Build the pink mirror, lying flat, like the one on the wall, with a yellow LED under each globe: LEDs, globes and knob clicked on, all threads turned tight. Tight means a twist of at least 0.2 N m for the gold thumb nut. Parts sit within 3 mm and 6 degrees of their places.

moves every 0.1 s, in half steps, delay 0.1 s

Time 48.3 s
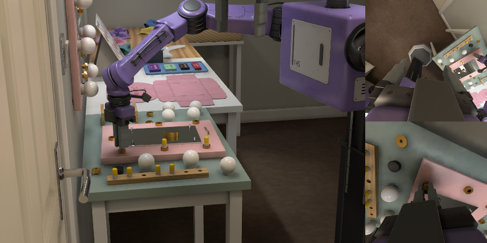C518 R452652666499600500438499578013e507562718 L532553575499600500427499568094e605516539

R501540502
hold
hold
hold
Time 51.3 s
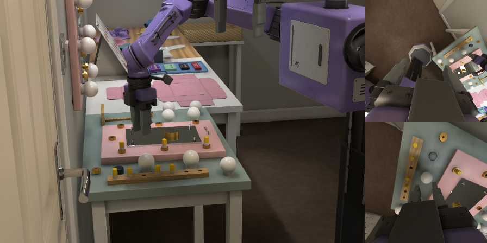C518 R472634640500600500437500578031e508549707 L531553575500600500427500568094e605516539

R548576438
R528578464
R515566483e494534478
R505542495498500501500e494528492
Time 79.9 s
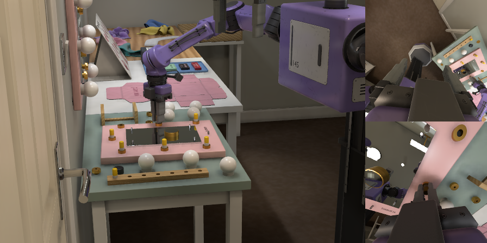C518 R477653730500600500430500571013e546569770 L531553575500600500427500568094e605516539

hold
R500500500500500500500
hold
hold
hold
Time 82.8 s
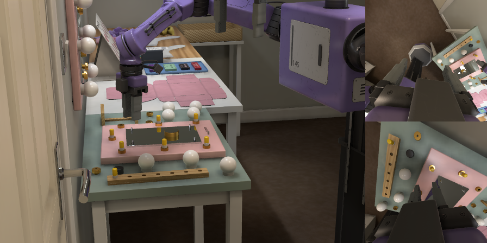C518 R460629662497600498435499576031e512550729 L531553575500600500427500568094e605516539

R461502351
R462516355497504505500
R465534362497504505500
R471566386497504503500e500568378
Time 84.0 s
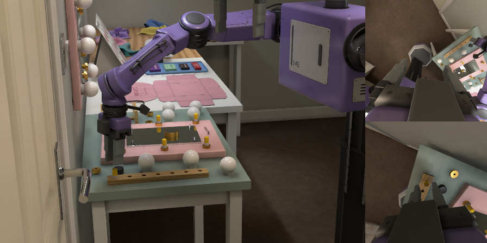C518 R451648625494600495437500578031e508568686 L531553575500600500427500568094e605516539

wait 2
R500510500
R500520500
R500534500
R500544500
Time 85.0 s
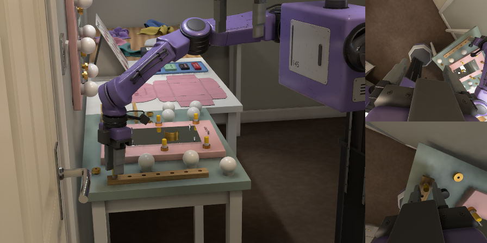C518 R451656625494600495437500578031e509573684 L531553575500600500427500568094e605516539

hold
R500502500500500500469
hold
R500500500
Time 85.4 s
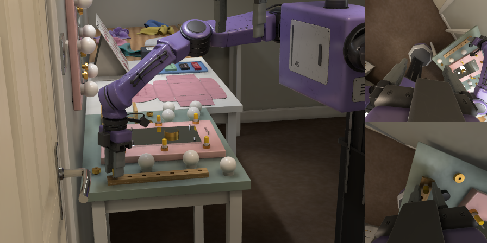C518 R450657625494600495437500578014e509573684 L531553575500600500427500568094e605516539

hold
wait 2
R500480500
R501458504
R502426523
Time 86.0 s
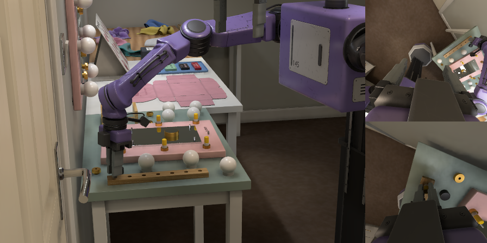C518 R450655625494600495437500578014e509572685 L531553575500600500427500568094e605516539

R503410549e486432577
R508418585
R510440617
R512466640
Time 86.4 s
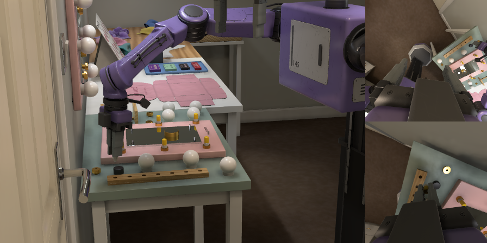C518 R451642635493600495437500578014e506561699 L531553575500600500427500568094e605516539

R513484653e511464642
R514496657e520480640
R512498656e528490634
R507500657e535498625
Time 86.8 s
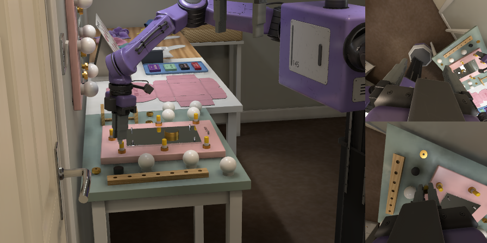C518 R452640656493600495437500578014e507556715 L531553575500600500427500568094e605516539

R501500658e541502617
R495502658e546506608
R491502657e548510598
R485502655e547512585
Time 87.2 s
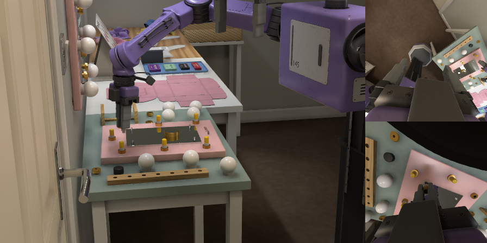C518 R452640684494600495437500578014e515557738 L531553575500600500427500568094e605516539

R481500654e544516574
R479502654e544518566
R475502653e539518554
R475514647e532522542
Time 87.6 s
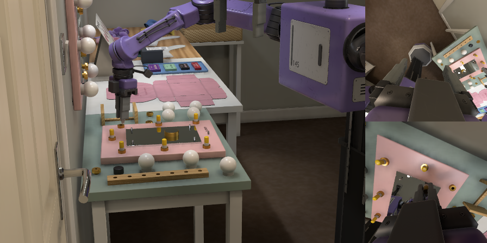C518 R449641708494600495437500578014e522559749 L531553575500600500427500568094e605516539

R476526634
R484538599
R490544561
R495534528
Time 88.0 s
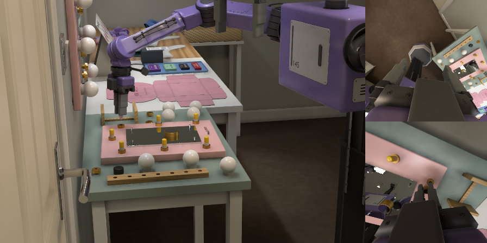C518 R445645725494600495437501578014e524563753 L531553575500600500427500568094e605516539

hold
hold
hold
R502500501
hold
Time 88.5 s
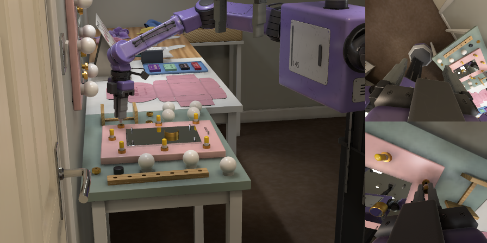C518 R445648727494600495437500578014e524564752 L531553575500600500427500568094e605516539

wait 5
R501500498
hold
hold
R499502498
R499508498
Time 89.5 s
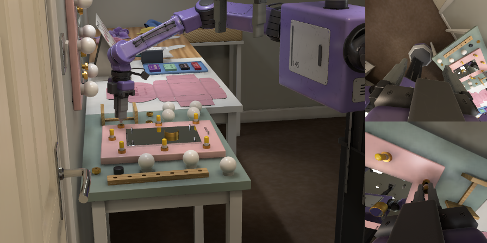C518 R445648726494600495437500578014e524564752 L531553575500600500427500568094e605516539

R498512499
R498514499
R498514499
R500514500
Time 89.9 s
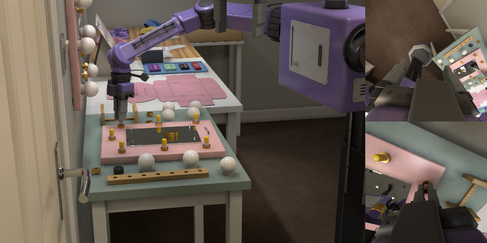C518 R445650726494600495437500578014e523564752 L531553575500600500427500568094e605516539

R500518500
R500526500
R500536500
R500546500
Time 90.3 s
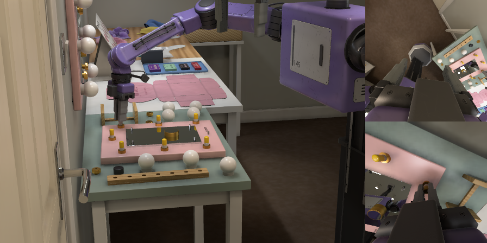C518 R445650726493600495438499578014e523564751 L532553575499600500427499568094e605516539

R500554500
R500560500
R499544498
hold
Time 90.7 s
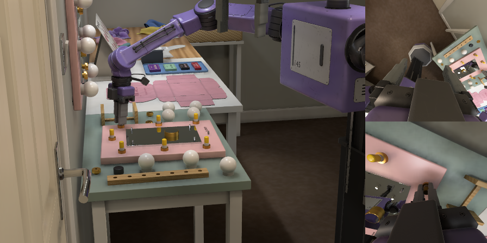C518 R445653726493600495438499578014e522565750 L532553575499600500427499569094e605516539

L489502501
hold
hold
hold
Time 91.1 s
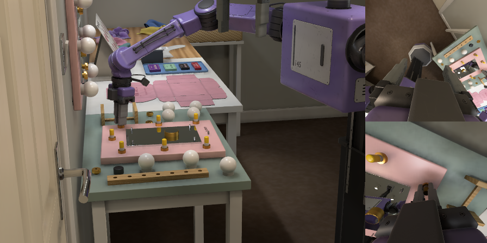C518 R445653726492600495438499578014e522565750 L532553575499600500427499568094e605516539

R501516498
R501500498
R501496498
R502496501
R501494498500500500500 L500498500
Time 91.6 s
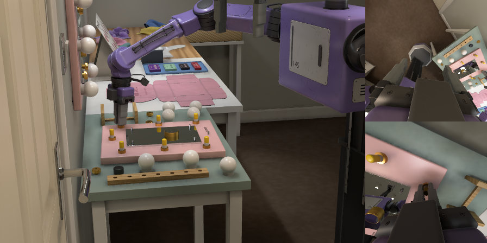C518 R445653726494600495437500578014e522565751 L531553575500600500427500568094e605517539

hold
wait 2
R500498500
hold
hold
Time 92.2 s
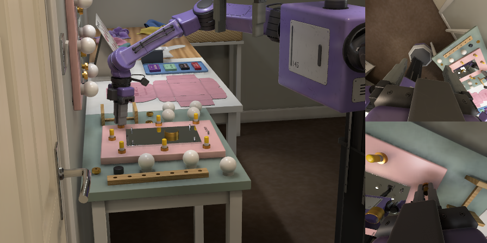C518 R445653726493600495438500578014e522565751 L531553575500600500427500568094e605516539

R502498501
R502498501500500500514
hold
hold
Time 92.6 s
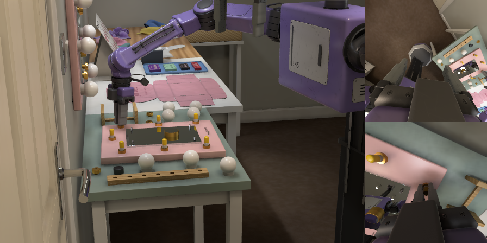C518 R445653726493600495438500578028e523565751 L531553575500600500427500568094e605516539

hold
hold
R500486500
R500464500
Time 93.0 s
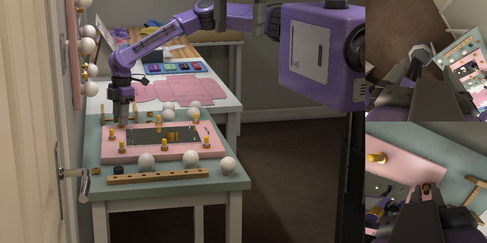C518 R445653726493600495438500578028e523565751 L531553575500600500427500568094e605516539

R501430496
R506402491501500498537
R522392471
R544400444501498498500
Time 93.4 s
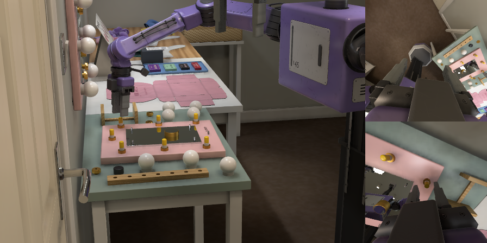C518 R446640725493600495438500578065e525560754 L531553575500600500427500568094e605516539

R564428416502496499500e527482524
R580458395503496497500
R588482387503496497500
R592494382503496497500
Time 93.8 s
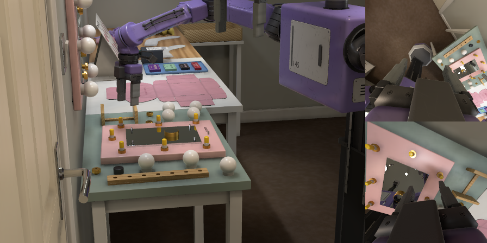C518 R457631711494600496436499577065e529557757 L531553575500600500427500568094e605516539

R592500380501494496500
R593500378501494496500
R595502378502494494500e477480471
R595500378e469480461
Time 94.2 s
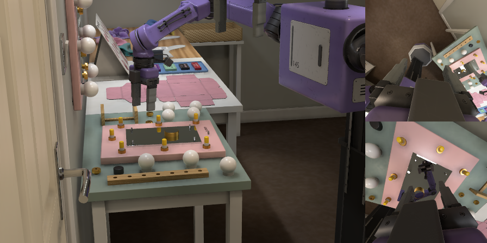C518 R471631692496600497434499575065e527554754 L531553575500600500427500568094e605516539

R595502378501496496500
R593502378501496496500
R594502380501496496500
R592502380501494496500e457468420
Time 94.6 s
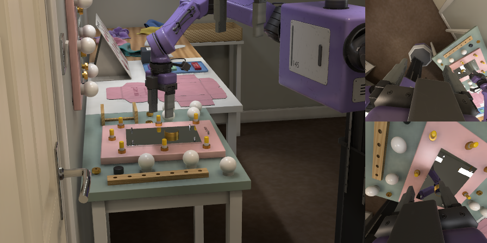C518 R484631676497600499433499574065e523551749 L531553575500600500427500568094e605516539

R592512382501494496500e456474411
R589528385501494496500e454484403
R575556406501496496500e456502403
R557582428e460522417
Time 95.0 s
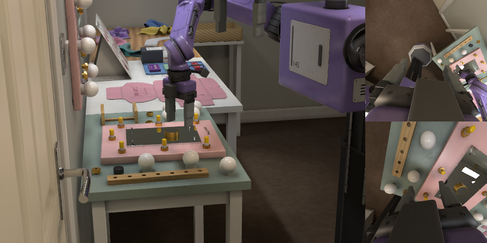C518 R498633658499600500431499572065e516546735 L531553575500600500427500568094e605516539

R535588456e469536440
R518580478e477538461
R506554491 L499500502
hold
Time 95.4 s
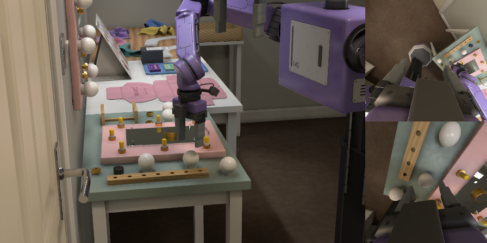C518 R504647650500600500430500572065e510551723 L531553575500600500427500568094e605516539

hold
hold
hold
hold
hold
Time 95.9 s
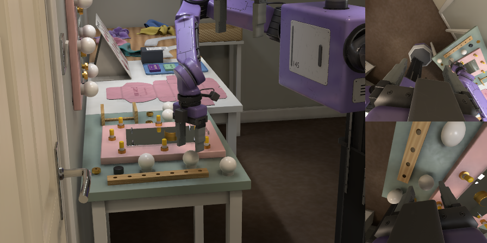C518 R504648650500600500430500572065e510551723 L531553575500600500427500568094e605516539

R502512501
R502524501
R502540501
R502550501
R502550501e491528487
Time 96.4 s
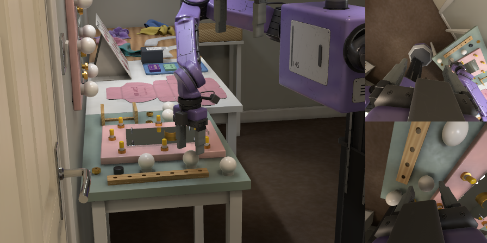C518 R504651650500600500430500572065e510553722 L531553575500600500427500568094e605516539

R500542500e492526490
R500526500e496516493
Re498510499
hold
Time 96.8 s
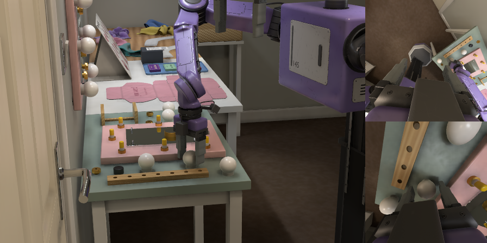C518 R504658650500600500430500572065e508557720 L531553575500600500427500568094e605516539

R500500500500500500460
R500500500500500500460
R500500500500500500460
R500500500500500500490
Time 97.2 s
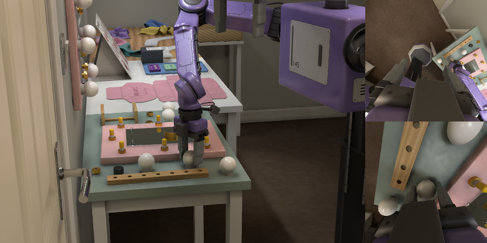C518 R504659650500600500430500572046e508557720 L531553575500600500427500568094e605516539

R500500500500500500490
R500500500500500500490
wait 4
R500486500
R500468500
R501440502
R506416510e518456532
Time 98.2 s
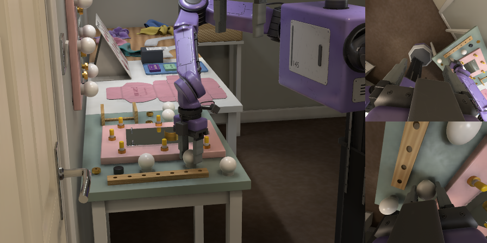C518 R504656650500600500430500572046e509555721 L531553575500600500427500568094e605516539

R516402527e528450551
R527400547e538454568
R541422571e546466589
R550450590e555484604
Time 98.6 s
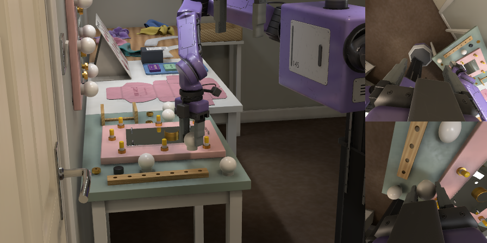C518 R506641655499600499430500572046e514547731 L531553575500600500427500568094e605516539

R556484598e556508606
R554506593e554524593
R541524569e538526566
R526530542e521524539
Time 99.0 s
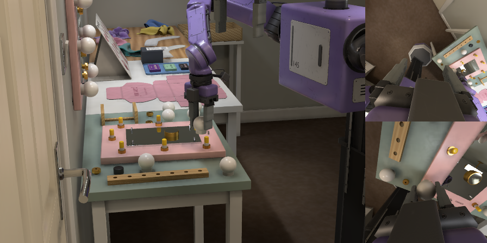C518 R513638668500600499430500572046e521548744 L531553575500600500427500568094e605516539

R513526520e507516514
Re501510504
hold
hold
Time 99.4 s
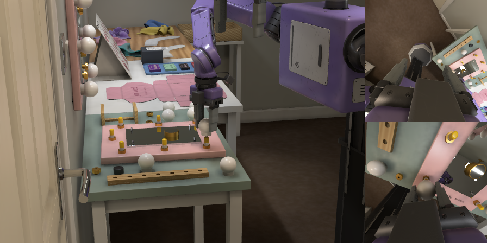C518 R516642673500600500430500572046e523551749 L531553575500600500427500568094e605516539

hold
hold
hold
R501512498
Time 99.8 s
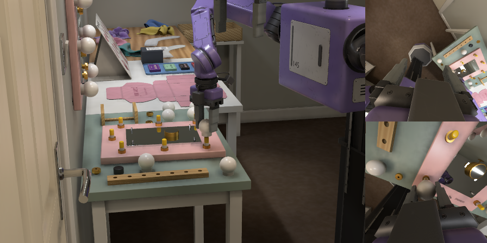C518 R516642673500600500430500572046e523551749 L531553575500600500427500568094e605516539

R500524500
R500534500
R500534500
R500530500
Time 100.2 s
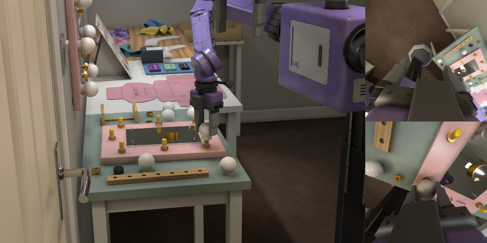C518 R516646673500600500430500571046e522552747 L531553575500600500427500568094e605516539

R500522500
R500518500
R500514500
R502512501
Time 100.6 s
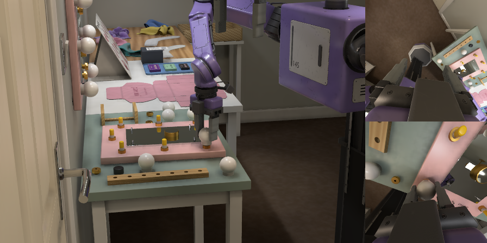C518 R516649673500600500430500572046e521553746 L531553575500600500427500568094e605516539

R500510500
R500508500
R500504500
hold
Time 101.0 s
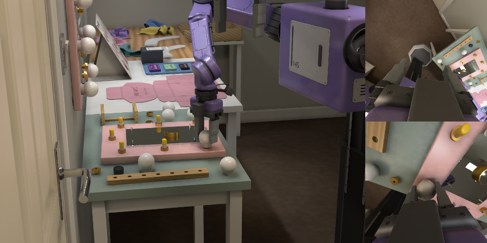C518 R516651673500600500430500572046e520554746 L531553575500600500427500568094e605516539

hold
R500506500
R500514500
R500518500
R500518500e495512497
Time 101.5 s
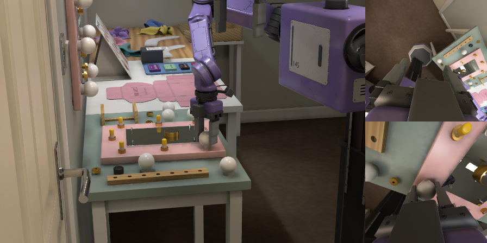C518 R516652673500600500430500572046e520554745 L531553575500600500427500568094e605516539

R500520500e495514497
R500524500
hold
hold
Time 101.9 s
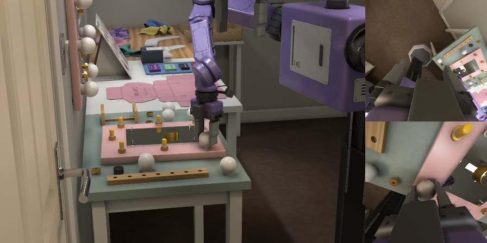C518 R516652673499600500430499571046e520555745 L532553575500600500427500568094e605516539

R502522501501500498500 L496500499
hold
hold
hold
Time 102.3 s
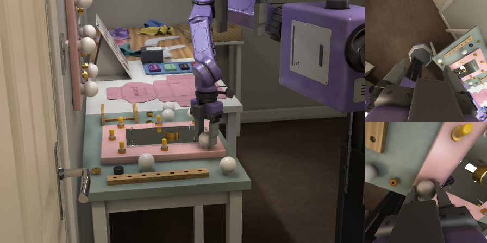C518 R516652673499600500430499571046e519555745 L532553575500600500427500568094e605516539

R502510501
R502500501
R502498501
L496500501
hold
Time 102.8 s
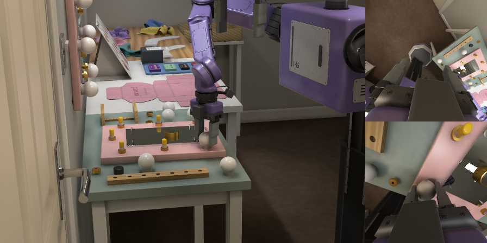C518 R516652673499600501430499571046e520555745 L531553575500600500427500568094e605517539

hold
hold
R502498501499500498515
L502500501
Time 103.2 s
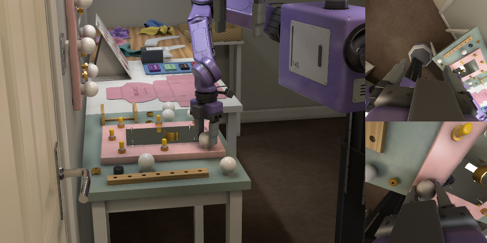C518 R516652673499600501430499571051e519555745 L531553575500600500427500568094e605516539

hold
R500500500500500500500
R500498500
R498482499
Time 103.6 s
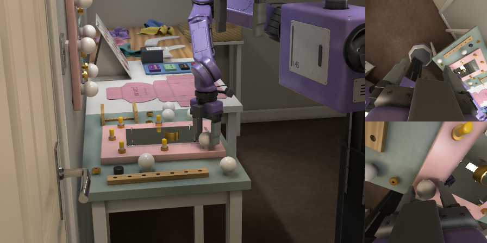C518 R517652673500600500430500571061e520555745 L531553575500600500427500568094e605516539

R497462497
R488434492e515478512
R474414483500500500504
R447414467
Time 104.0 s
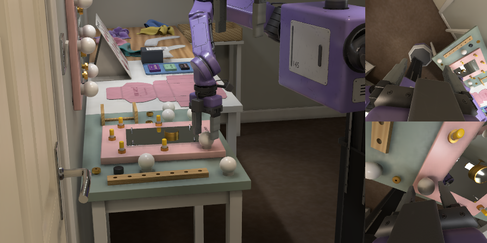C518 R515644672500600500430500571065e522552747 L531553575500600500427500568094e605516539

R420430451
R397456437e466474435
R384478429e457488420
R379492426e454502411
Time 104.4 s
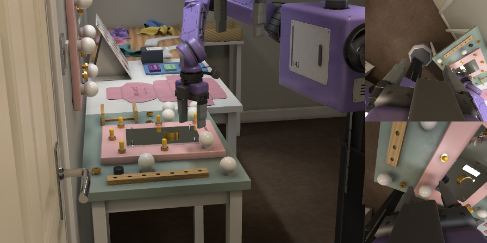C518 R501635664500600501430500571065e518546738 L531553575500600500427500568094e605516539

R377498425e456510409
R377508425e458518404
R380520428e461530405
R399546438e466544412
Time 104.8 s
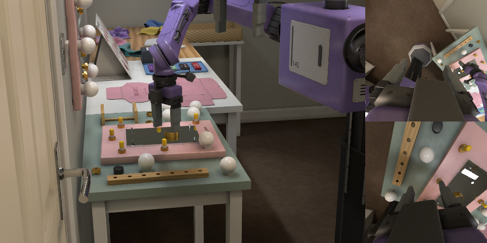C518 R482635652501600501430500571065e511549723 L531553575500600500427500568094e605516539

R422568452
R450574470
R473566486
R488544497
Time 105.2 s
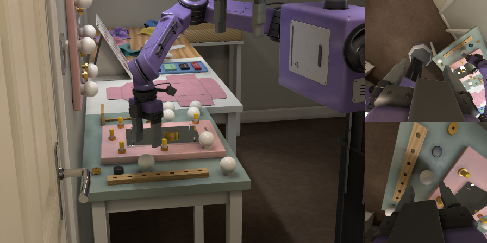C518 R472645645501600500430500571065e507556713 L531553575500600500427500568094e605516539

hold
R499510502
hold
hold
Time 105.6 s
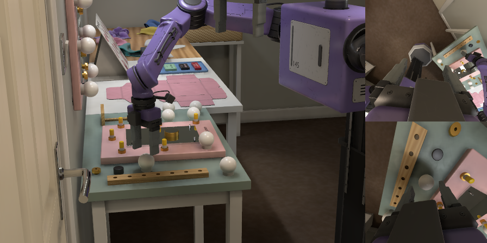C518 R471648646500600500430500571065e507557712 L531553575500600500427500568094e605516539

hold
R500500500
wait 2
R500510500
R500524500
R500540500
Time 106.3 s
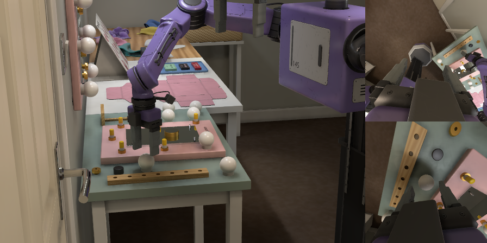C518 R471649646500600500430500571065e507558712 L531553575500600500427500568094e605516539

R500550500e496532493
R499550502
R500542500
R500526500
